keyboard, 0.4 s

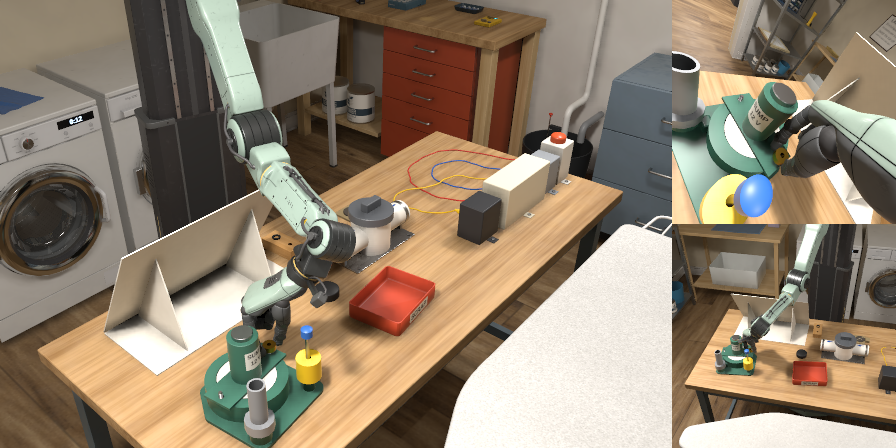R -140 894 1004, 1 100 0, -99 1 10, 0, tips 3 44 149, 37 69 151, 8 54 82, -14 50 73. Base. Camera 1819, -1 53 85, 100 1 0

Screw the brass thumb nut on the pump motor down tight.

> thumb 6 -1 -1 index -4 1 0 middle 0 0 1
